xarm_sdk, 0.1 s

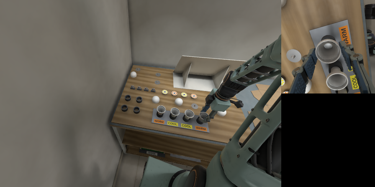R 435 -83 94, 0 1 -100, -99 -15 0, 54. Base. Camera -7 161 693, 61 22 -77, 34 -94 0
arm.set_servo_cartesian([434.9, -82.8, 94.4, 180.0, 0.4, -81.6])
arm.set_gripper_position(331)
base.move(0.0, 0.0, 0.0)

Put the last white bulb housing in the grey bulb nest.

arm.set_servo_cartesian([435.0, -82.7, 94.5, 180.0, 0.4, -81.6])
arm.set_gripper_position(400)
base.move(0.0, -0.2, 0.0)
